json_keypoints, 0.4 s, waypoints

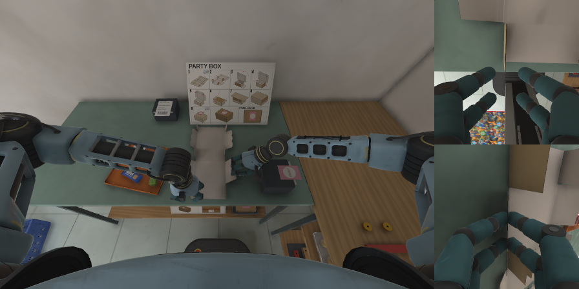R 417 -73 45, 0 59 -81, 0 81 59, 0, tips 18 -4 130, 19 7 131, -19 6 130, -19 -5 130. L 303 99 79, 0 0 -100, 0 -100 0, 26, tips 19 21 131, 19 -21 131, -19 -21 131, -19 21 131. Base. Head 0 54. Camera 126 -1 635, 58 0 -81, 0 -100 0
{"right": {"points": [416.8, -143.7, 141.8, 416.6, -80.9, 39.1, 416.5, -64.7, 50.9], "thumb": [18.3, -3.7, 130.5], "index": [18.6, 6.9, 130.8], "middle": [-18.6, 6.1, 130.3], "ring": [-18.6, -4.6, 130.2]}, "left": {"points": [303.0, 98.9, 198.6, 302.6, 76.4, 78.6, 302.5, 122.1, 78.7], "thumb": [18.6, 21.2, 131.2], "index": [18.6, -20.8, 131.0], "middle": [-18.6, -20.9, 131.1], "ring": [-18.6, 20.7, 131.2]}, "base": [0.0, 0.0, 0.000], "head": [0.001, 0.949]}

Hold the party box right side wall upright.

{"right": {"points": [431.4, -146.9, 141.8, 431.5, -84.1, 39.0, 431.4, -68.0, 50.8], "thumb": [18.3, 13.3, 121.4], "index": [18.6, -20.3, 113.4], "middle": [-18.6, -18.9, 114.1], "ring": [-18.6, 18.4, 115.2]}, "left": {"points": [317.5, 95.8, 198.5, 317.5, 72.6, 78.7, 317.3, 117.6, 78.4], "thumb": [18.6, 21.1, 131.4], "index": [18.6, -21.1, 131.2], "middle": [-18.6, -22.0, 131.5], "ring": [-18.6, 21.5, 131.4]}, "base": [-12.1, 3.2, 0.000], "head": [0.002, 0.948]}
